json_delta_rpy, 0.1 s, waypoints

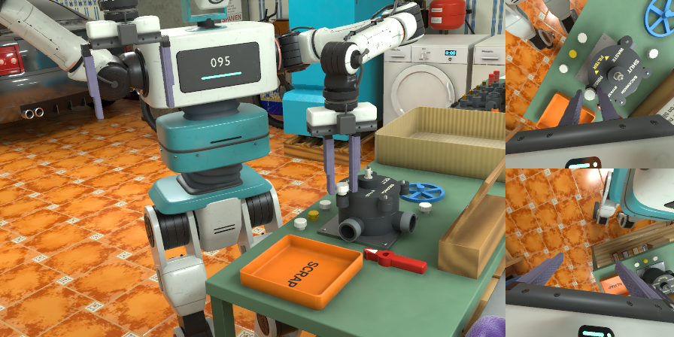R 290 -234 308, 0 0 -100, 0 100 0, 128. L 463 126 115, 0 0 -100, 29 96 0, 35. Camera 1325 -416 528, -87 35 -34, 40 91 -7

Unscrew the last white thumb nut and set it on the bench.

{"right": {"position": {"x": -0.6, "y": -0.6, "z": -0.4}, "rotation": {"roll": 0.0, "pitch": 0.0, "yaw": -0.6}}, "left": {"position": {"x": -0.2, "y": 0.6, "z": -0.1}, "rotation": {"roll": 0.0, "pitch": -0.5, "yaw": -39.3}}}
